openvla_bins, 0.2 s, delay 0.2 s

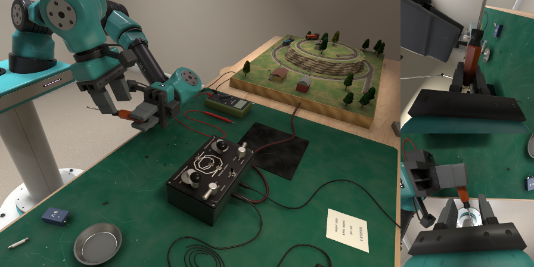R -186 -70 586, 25 81 52, -38 58 -72, 44. L -132 -30 596, -45 52 -72, -4 80 60, 17. Camera 465, 4 -80 -60

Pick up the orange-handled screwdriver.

131 123 122 162 191 160 120 146 111 137 123 134 110 0
